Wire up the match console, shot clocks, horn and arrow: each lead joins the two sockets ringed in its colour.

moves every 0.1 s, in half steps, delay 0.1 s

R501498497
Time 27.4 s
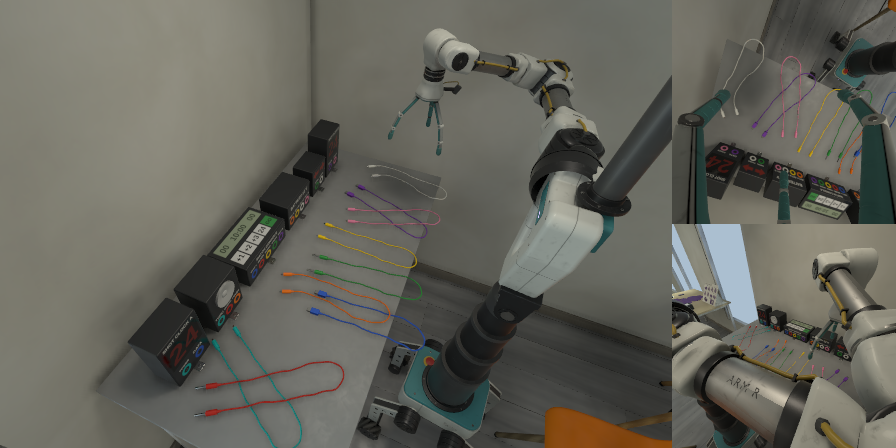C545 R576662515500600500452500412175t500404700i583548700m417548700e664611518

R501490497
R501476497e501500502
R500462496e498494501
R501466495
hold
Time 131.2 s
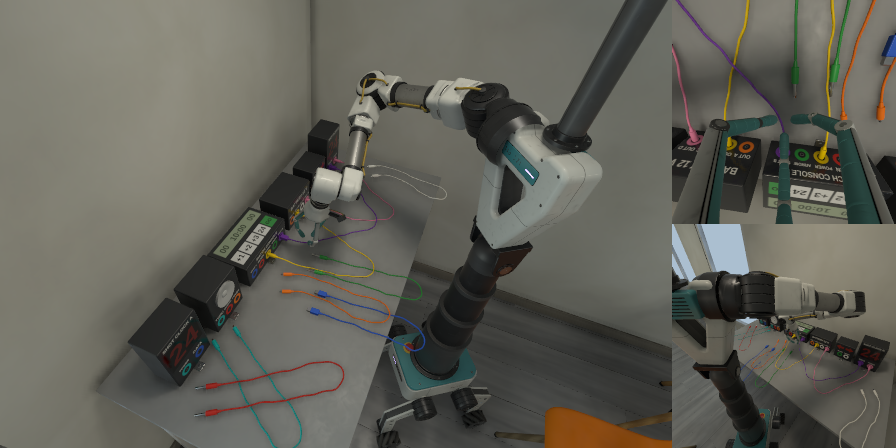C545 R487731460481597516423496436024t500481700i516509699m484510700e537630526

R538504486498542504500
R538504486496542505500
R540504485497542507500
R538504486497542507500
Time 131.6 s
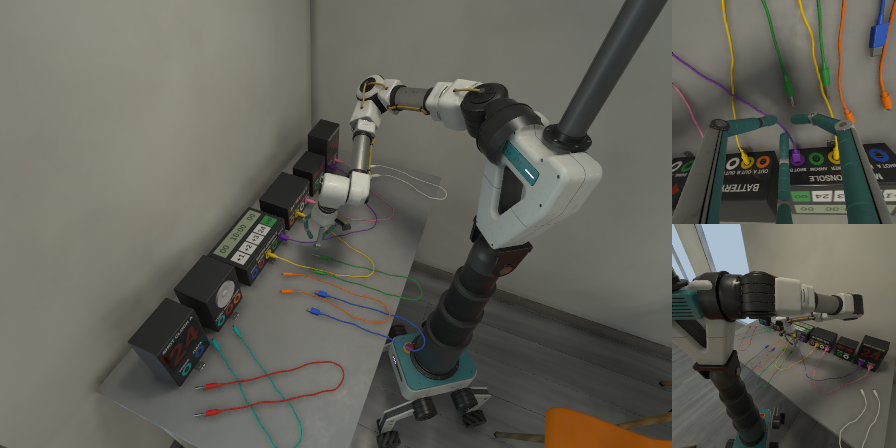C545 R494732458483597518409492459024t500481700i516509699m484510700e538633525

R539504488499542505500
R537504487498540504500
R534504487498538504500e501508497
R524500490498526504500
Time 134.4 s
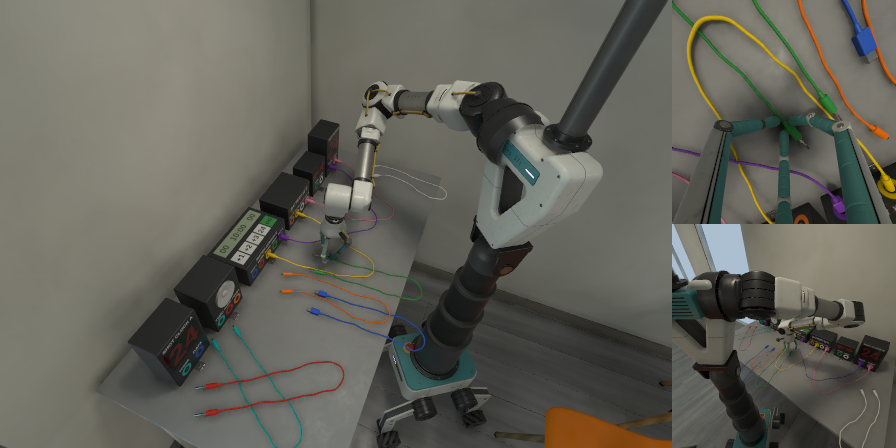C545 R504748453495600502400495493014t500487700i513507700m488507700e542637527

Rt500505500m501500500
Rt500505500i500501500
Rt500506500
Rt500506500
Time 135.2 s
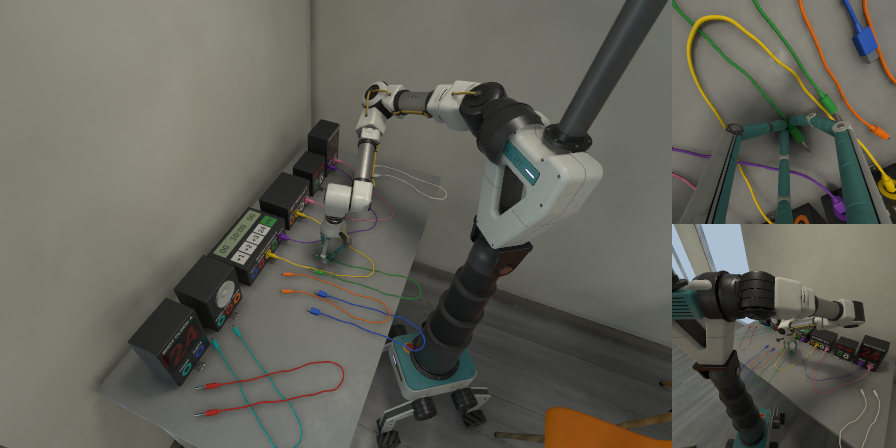C545 R504748453495600502400495493004t500499699i513508699m492505699e542637527

Rt500511495
Rt500506497i490493496m508495497
Ri491493497
Rt500508497i490492496
Rt500510496i487491495m511494495
Rt500511496i485490494m513492495
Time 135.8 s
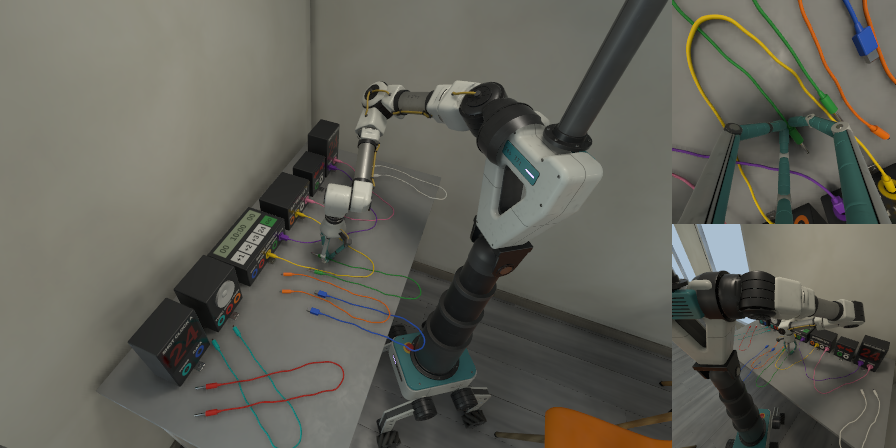C545 R504748453495600502400495493002t500498699i511508699m494504698e542637527

hold
hold
hold
R503484498t500517492i478486490m520488490
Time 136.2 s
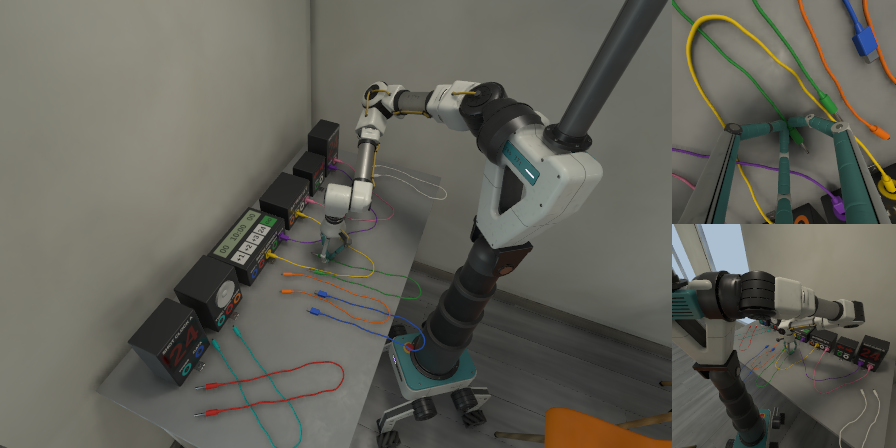C545 R504748453495600502400495493001t500498699i511508699m494504699e542637527

R502468499t500522490i472483487m525485487
R502440503i472482486m526485486
R505422516t500522490
R515426552500502500500
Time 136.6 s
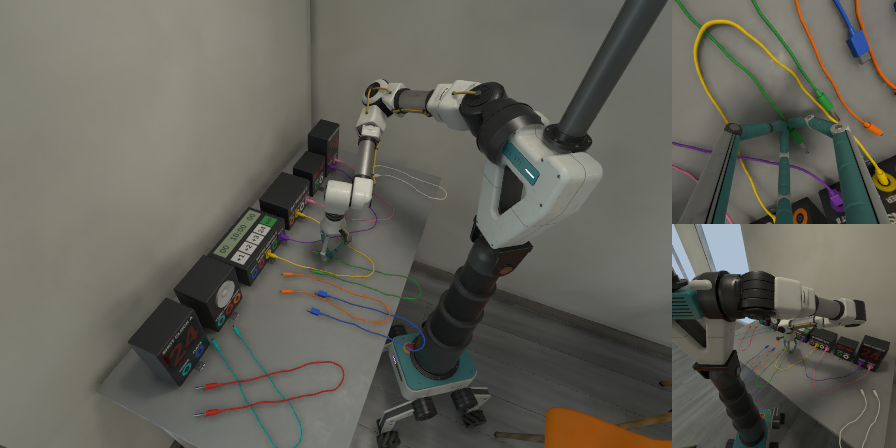C545 R504741453494600502400494493000t500499698i509508699m495504698e544633529

R525446588
R528466614
R532476623501502502500
R530480624
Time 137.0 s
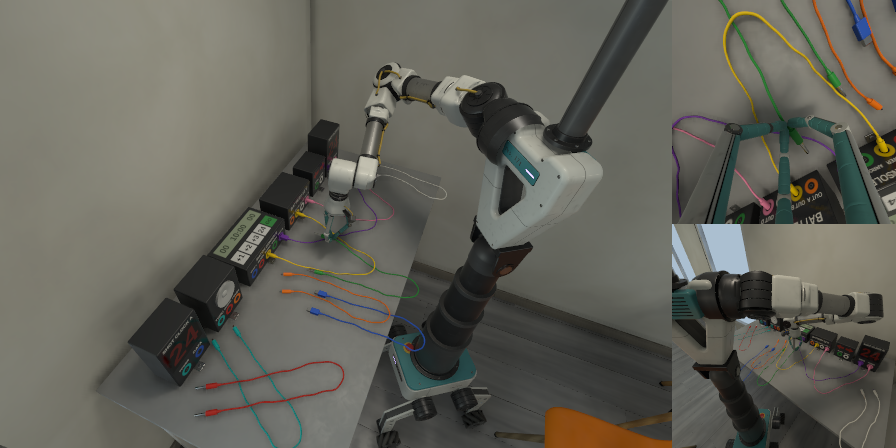C545 R508732469494600502400494494000t500499698i509508699m495504698e557621541

R532482623503504501500
R532482623
R532482623
R530480624501502502500
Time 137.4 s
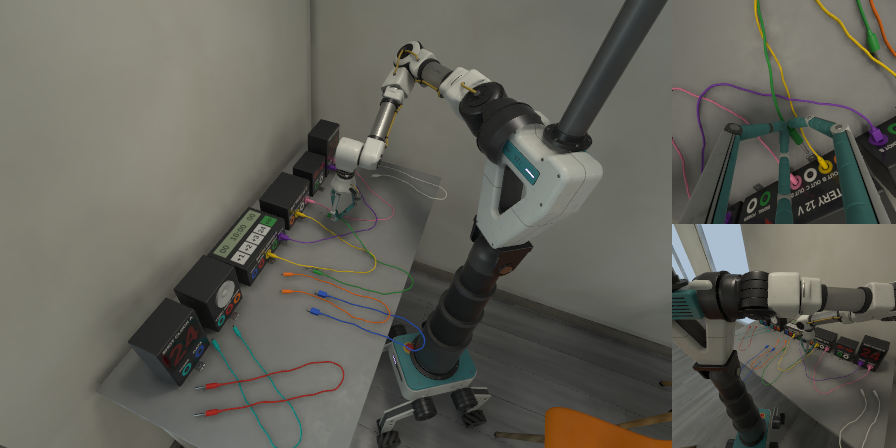C545 R513729492494600503400494496000t500499698i509508699m495504698e572608548

R529480622e584434520
R530482624501502502500
R526486622501504502500
R514502613
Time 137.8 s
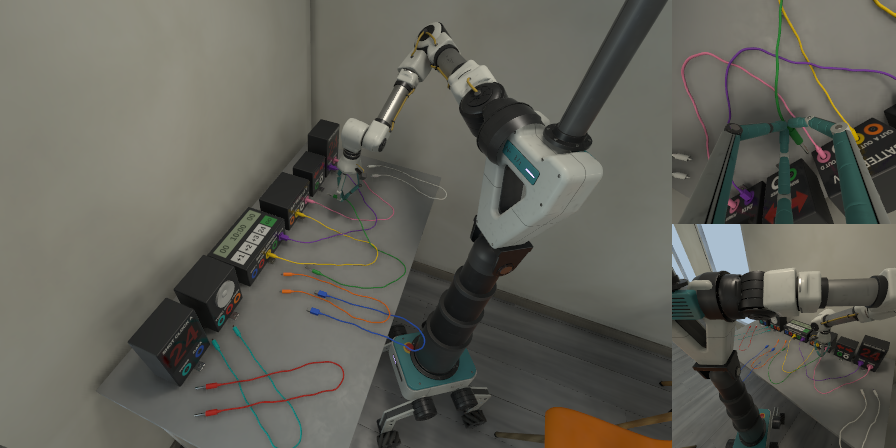C545 R518726514493600503400493497000t500499698i509508699m495504698e586596550

R495524601
R470550574503502501500
R453566547
R454564525501502502500
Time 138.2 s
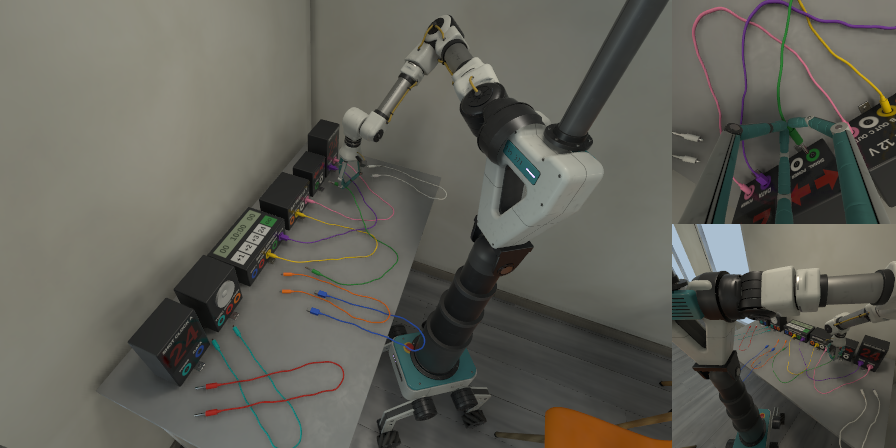C545 R516732531492600503400492498000t500499698i509508699m495504698e584598550

R463550515
R478528506
hold
hold
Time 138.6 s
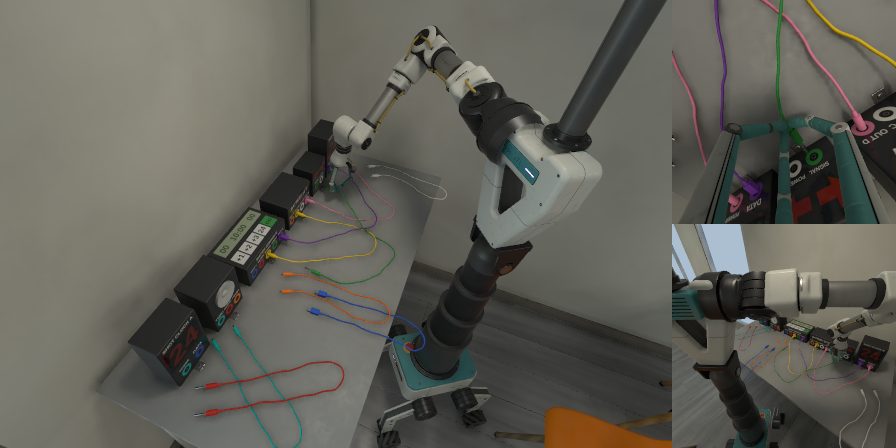C545 R509741535492600503400492499000t500499698i509508699m495504698e578603549

hold
hold
hold
hold
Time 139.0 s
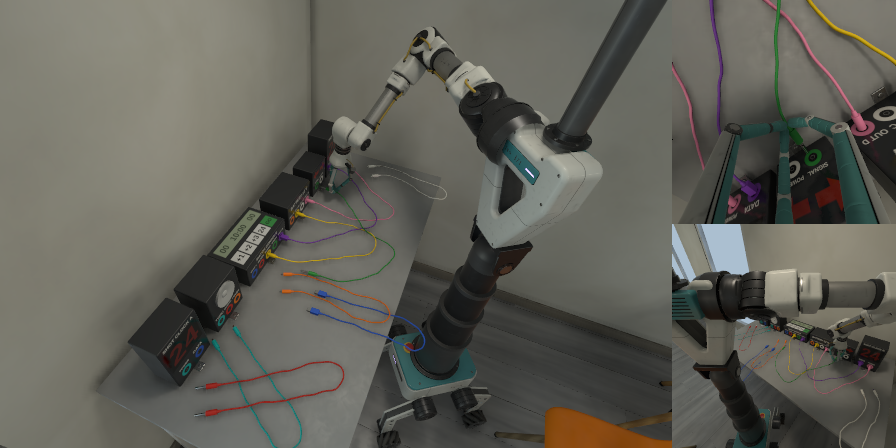C545 R509741534492600503400492499000t500499698i509508699m495504698e578603549

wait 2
R496494505500492500500
R488494512500486500500
R486496511
R490500506
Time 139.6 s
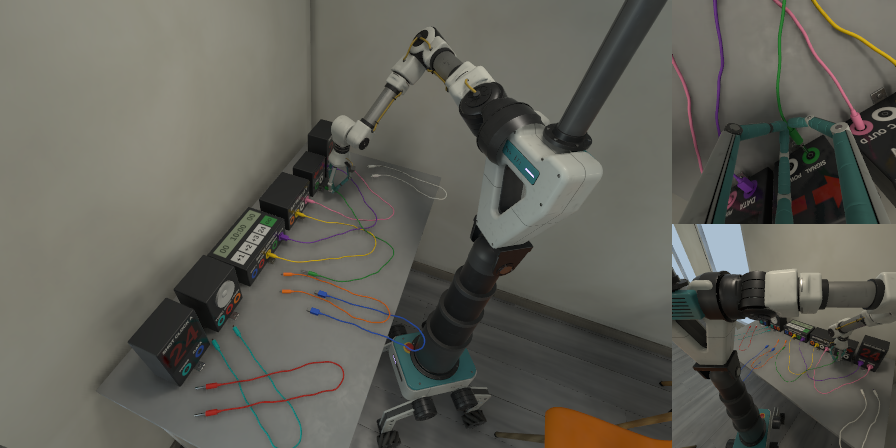C545 R507740536492600503401492493000t500499698i509508699m495504698e578603549

R494502501
R494502501
R492500502
R490496503
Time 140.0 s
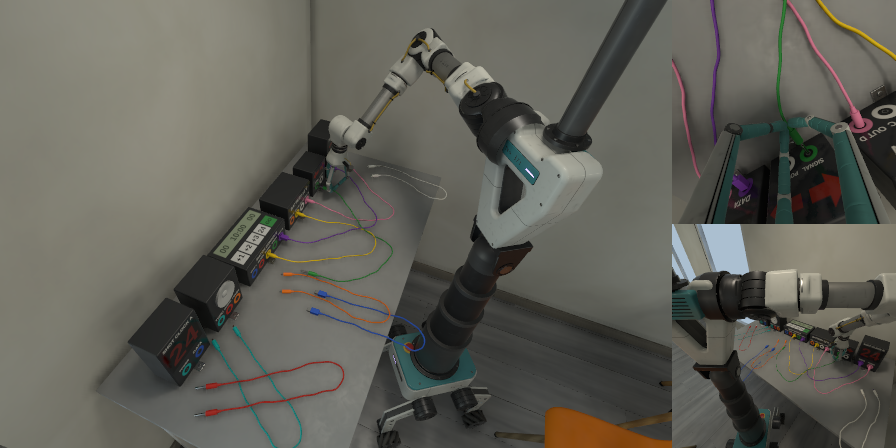C545 R506741537492600503401492493000t500499698i509508699m495504698e577604549

hold
hold
hold
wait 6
R498498501503500505500t500527486i466478481m532481481
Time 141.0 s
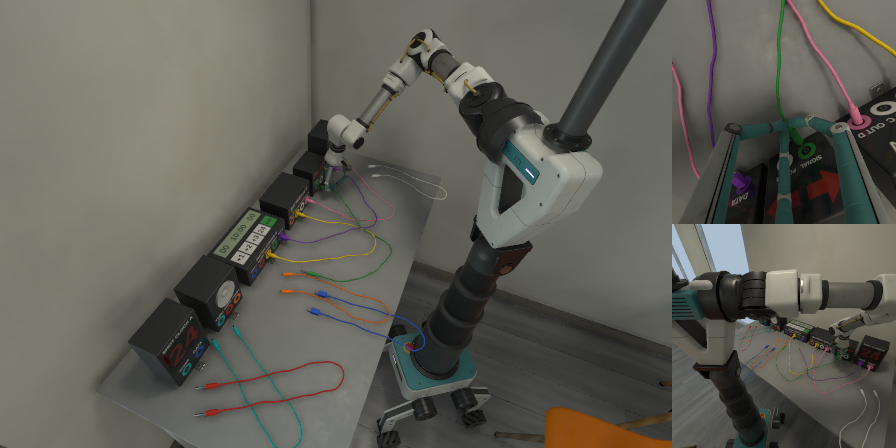C545 R505741537492600503401492493000t500499698i509508699m495504698e576605549

R494498501503500510500t500528486i465477480m533480480
R492498502505500513500m534480480
R490496503505500513500t500531484i462476478m536479478
R488496503506500515500t500535481i458474473m540476473
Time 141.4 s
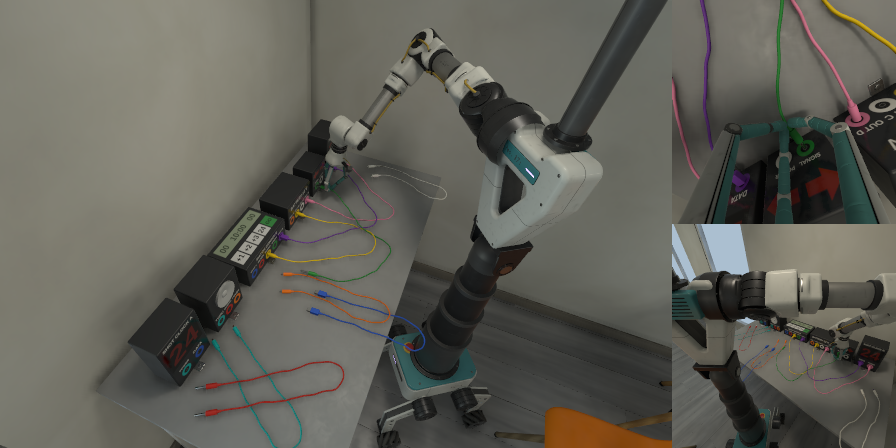C545 R503741538486599506401486493000t500499698i509507699m495503698e577604549

R484498505506500515500t500538478i454471469m544474469
R486498504506500515500t500540477i452470467m546473467
R484496505505500513500
R480494505
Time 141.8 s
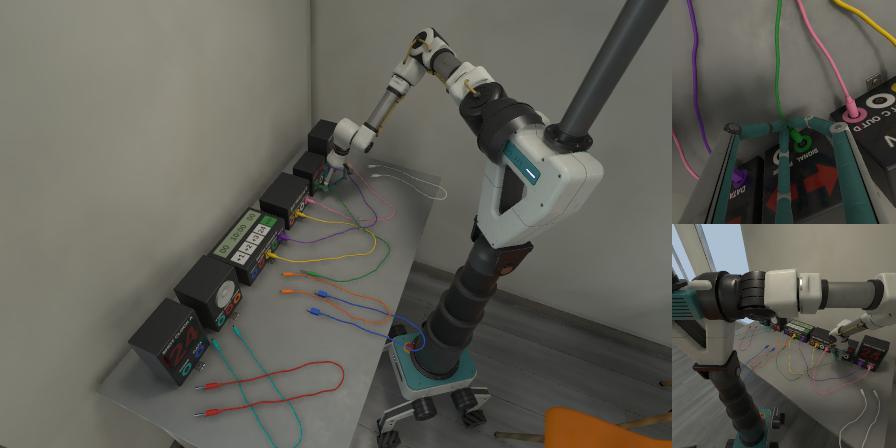C545 R502741538478597509403479492000t500498698i509506699m496502698e578604549

R476494507501500506500
R472494508
R472492508t500542476
R477494504
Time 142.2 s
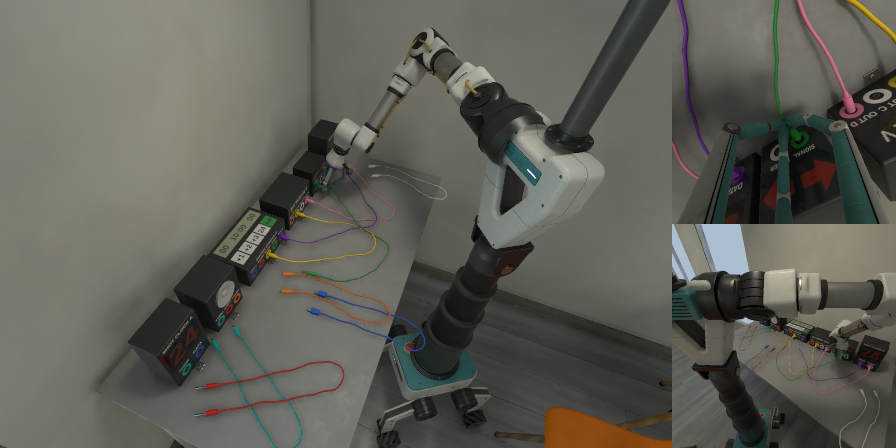C545 R499741539477597509403477492000t500497699i511504699m497501697e578604549

hold
hold
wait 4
R493494500t500536481i457478474m537480476
R499496498t500531485i463481480m532483482
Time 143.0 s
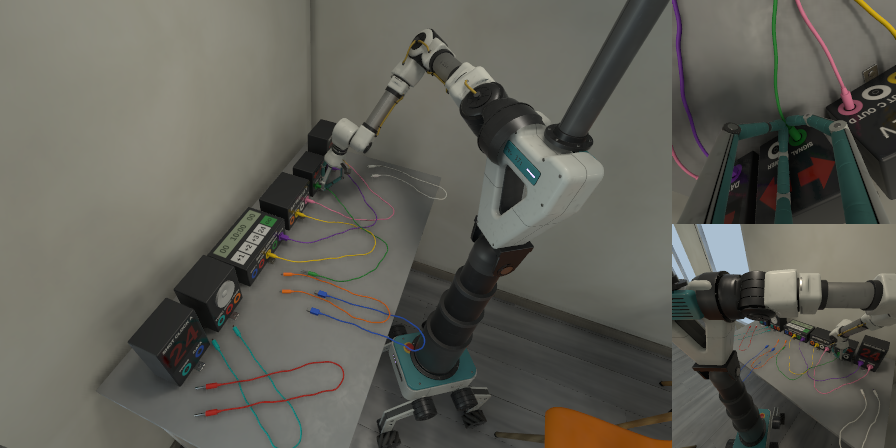C545 R498741540477597509403477492000t500497699i511504699m497501697e577605549

R503496498t500528487i467484483m527485485
R507498496t500526489i469485485m525486487
R507498496t500516493i477489490m517491492
Rt500499498i493498497m501500499
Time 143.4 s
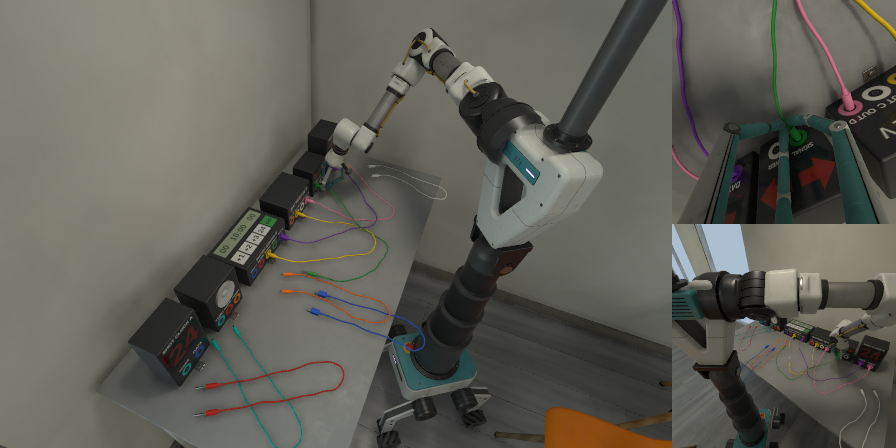C545 R499741539476597510403477492000t500497699i511505699m496502698e578604549

Rt500486500i504504500m490506501
Rt500484501i506504501m489507502
Rt500486502i506504501
Rt500496501i503502501
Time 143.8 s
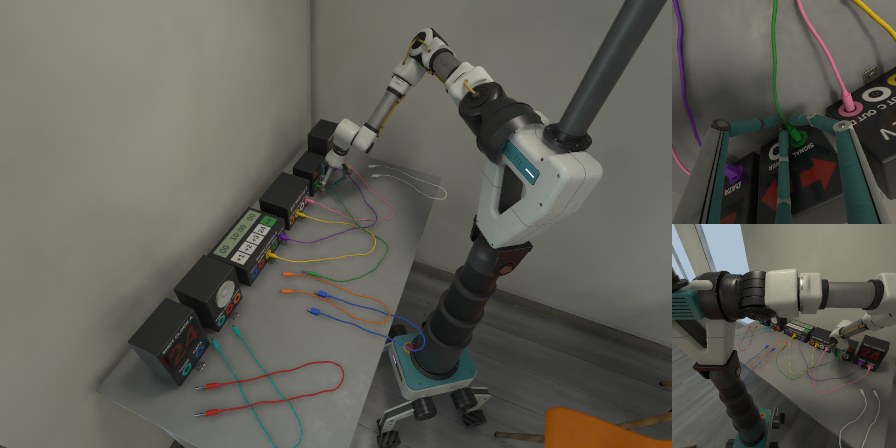C545 R499741539476597510403477492024t500481699i516509700m485509699e578604549

Rt500501500
Ri499500500
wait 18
R503496501
hold
hold
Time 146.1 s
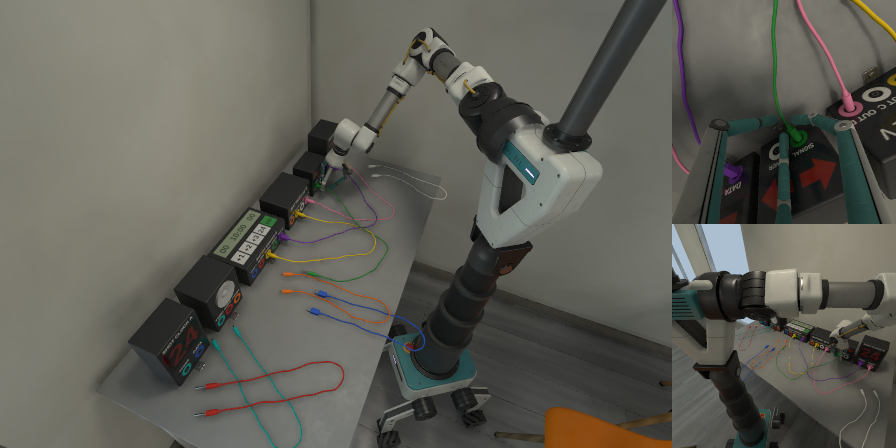C545 R499741540476597510403477492024t500481699i516510700m484509700e578604549

R503498498
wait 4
R510478497
R518462499500496500500
R529454506503482501500
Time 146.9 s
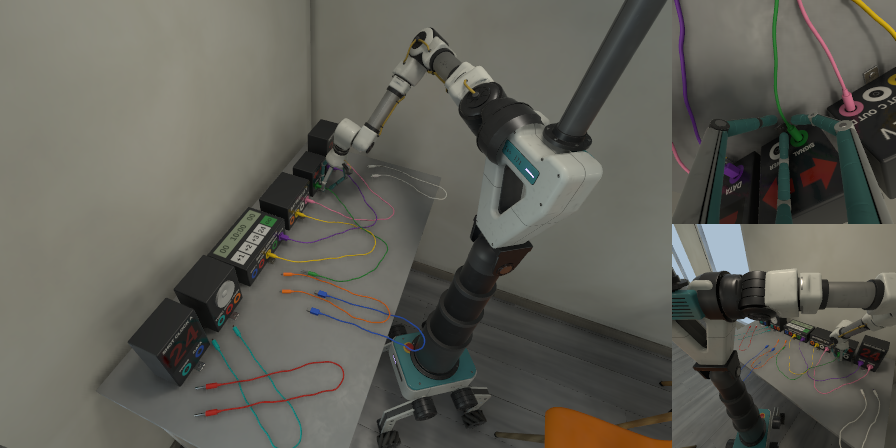C545 R500739540476597510403477492024t500481699i516510700m484509700e580602550

R539462514503468501500
R546470519503458501500
R548474522503454501500
R551476523505454501500
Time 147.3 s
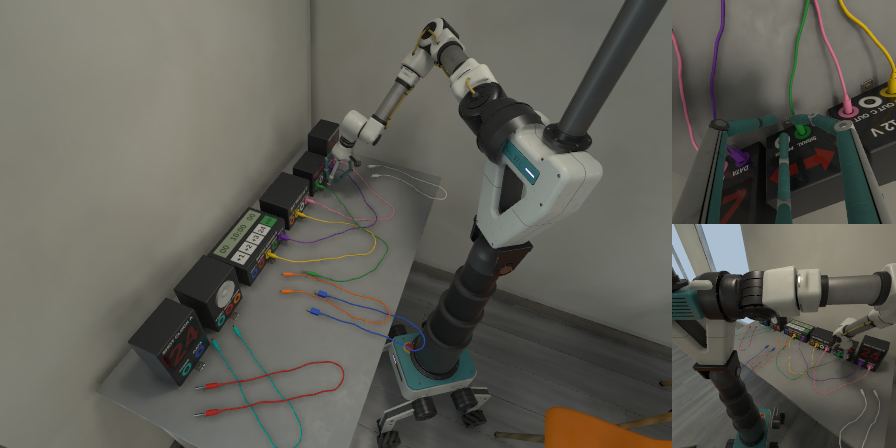C545 R506733542474596506407477473024t500481699i516510700m484509700e587594550

R549478524505454501500
R551482523505454501500
R549486524503454501500
R551490523503454501500
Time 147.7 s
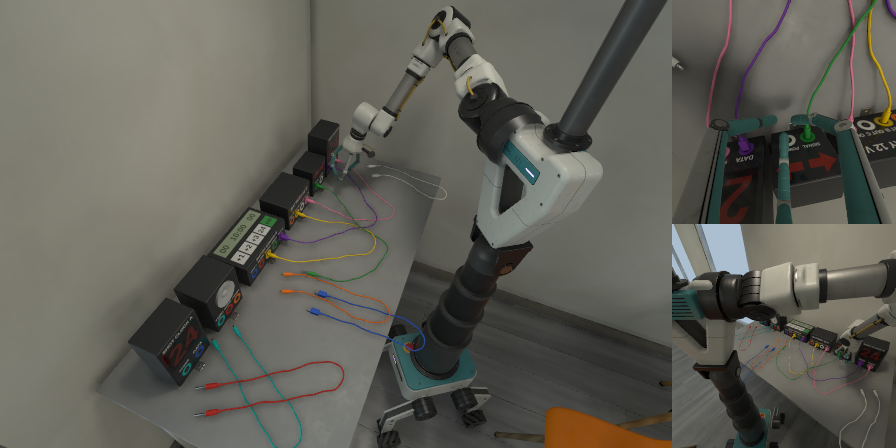C545 R515730546472596501419477446024t500481699i516510700m484509700e592585549

R552492525504454502500
R551496523505454501500
R552498525505454501500
R551502523504454500500
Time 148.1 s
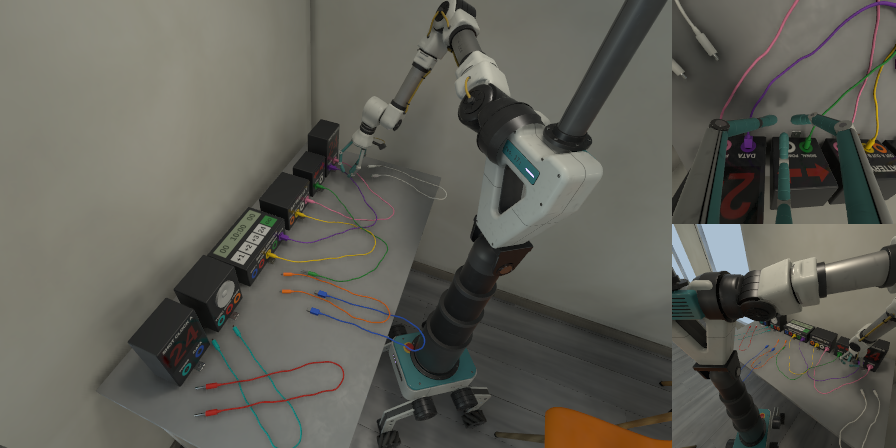C545 R524729551472596496438478425024t500481699i516510700m484509700e591579548

R551504523503454501500
R554506524504456500500
R554506524504456502500
R555506525505454501500
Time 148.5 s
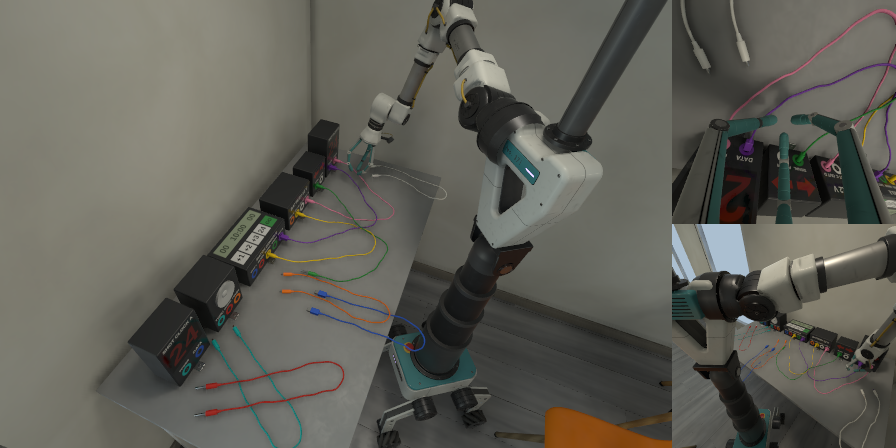C545 R533730555474596490461480410024t500481699i516510700m484509700e588575547

R552506525505454501500
R552506525504454500500e478506499
R549504524503454501500e479512501
R552504525503454501500e485514502
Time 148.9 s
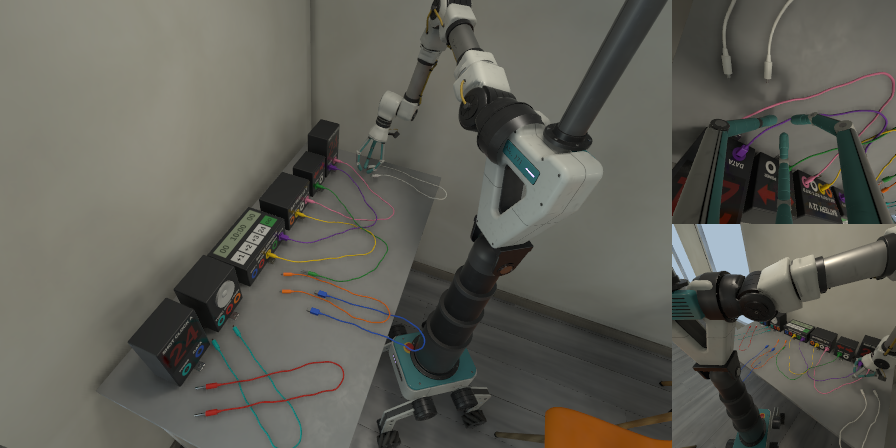C545 R542731560476596486489483402024t500481699i516510700m484509700e586576546

R551504523505454501500e491520505
R551504523505456501500
R549504524505456501500
R546504522503460501500
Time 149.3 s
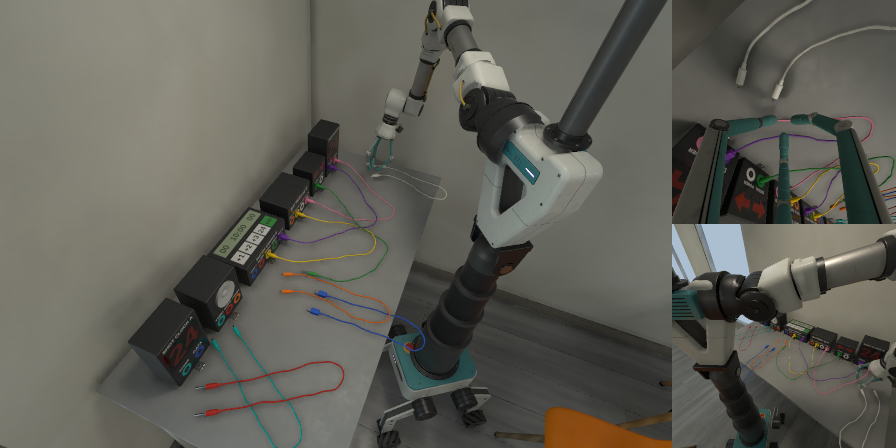C545 R550732564480596482514485402024t500481699i516510700m484509700e586577547

R539504519503464501500
R527502510503476501500
hold
hold
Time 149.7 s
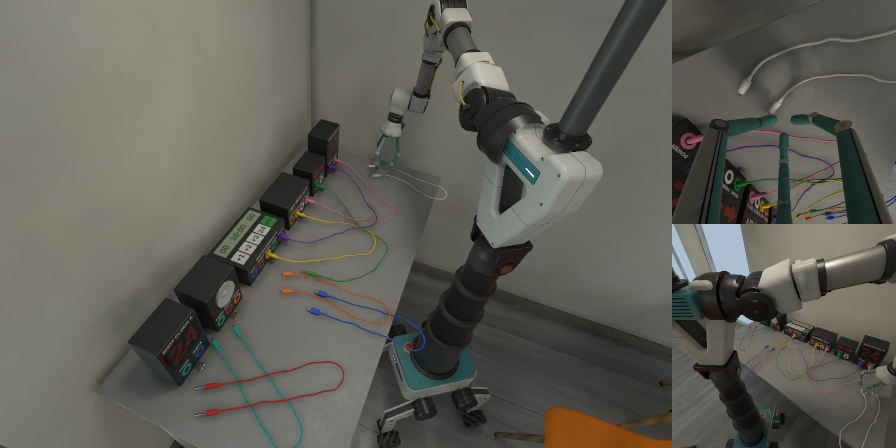C545 R558733568483597480536487408024t500481699i516510700m484509700e586578547

hold
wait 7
R499498498
hold
hold
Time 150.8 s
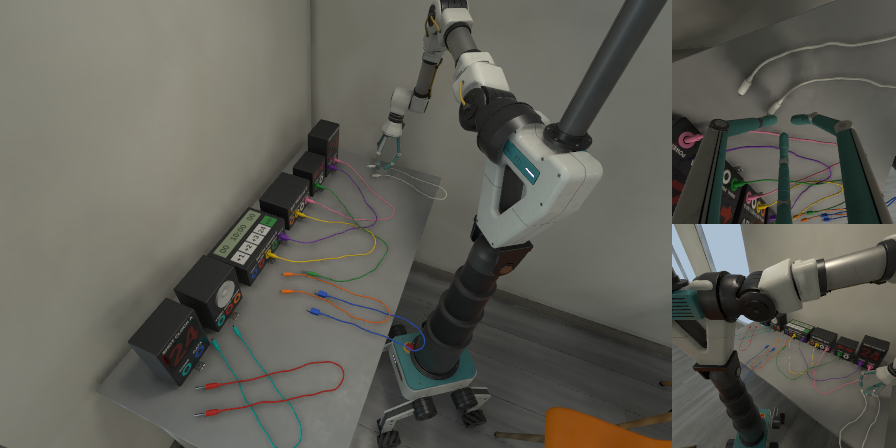C545 R558733568484597480537487408024t500481699i516510700m484509700e586578547

hold
hold
Re508514505
Re523518507
R500496500e533520508
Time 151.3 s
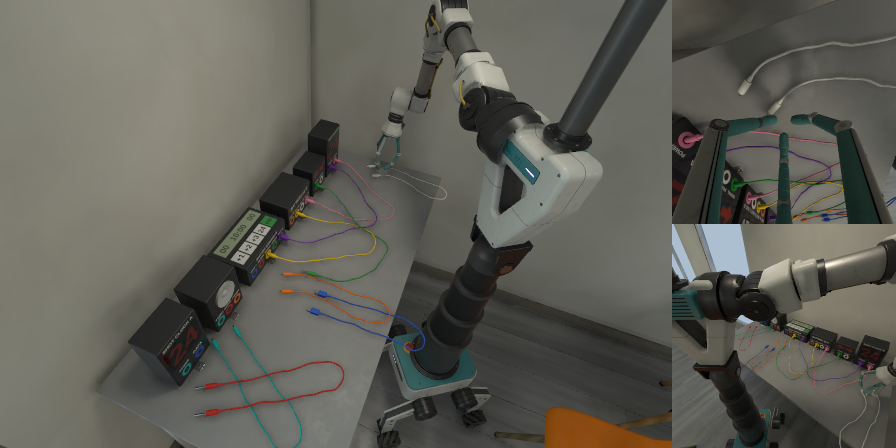C545 R558733568484597480537487408024t500481699i516510700m484509700e588579548

Re533522508
Re535522507
Re535524507
Re532526507
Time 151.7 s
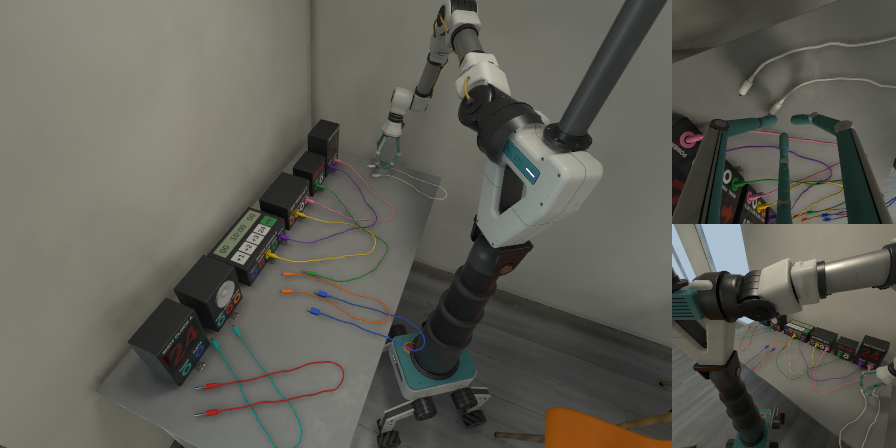C545 R557733568483597480537487408024t500481699i516510700m484509700e596581548

Re532528507
Re534528506
Re534530506
Re531532505
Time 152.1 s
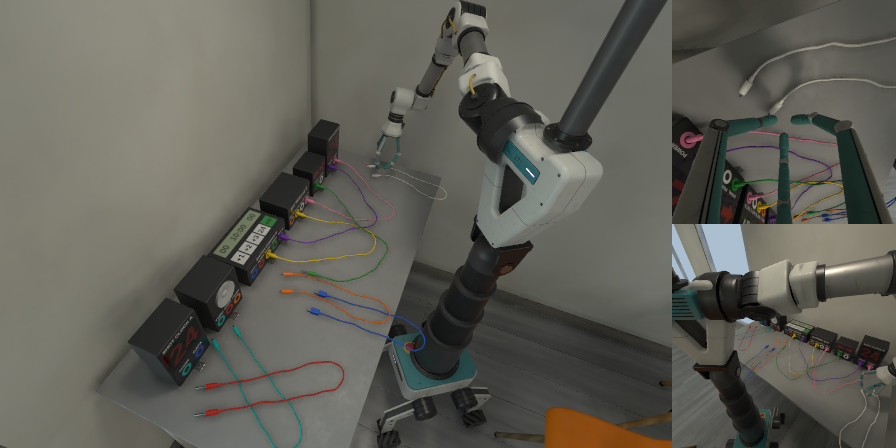C545 R558733568483597480537487408024t500481699i516510700m484509700e603584549

Re534530503
Re534534503
Re540538501
Re536542502
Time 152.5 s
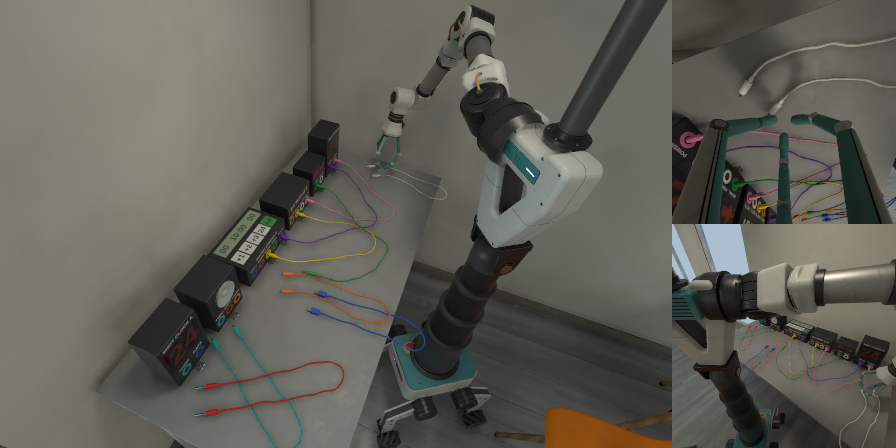C545 R558733568483597480537487408024t500481699i516510700m484509700e610588549

Re539544500
Re532540499
hold
hold
